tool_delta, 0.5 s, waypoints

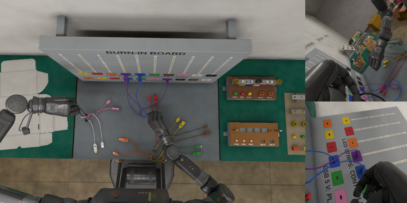R 27 1158 93, 7 53 84, -74 -54 41, 0, tips 18 34 107, 19 53 108, 7 43 74, -10 41 66, -22 39 60. L -313 951 93, 41 89 20, -90 36 23, 0, tips 17 -41 108, 19 -51 109, 7 -45 63, -10 -43 56, -22 -42 51. Base. Camera 1275, 1 99 13, 100 -1 0

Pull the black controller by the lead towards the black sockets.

R576549511529529505500t500508500i500498499m500500499r500500499l500500500 L499500500t504478484i504518484m500500501r500500500l501501501 B500500500
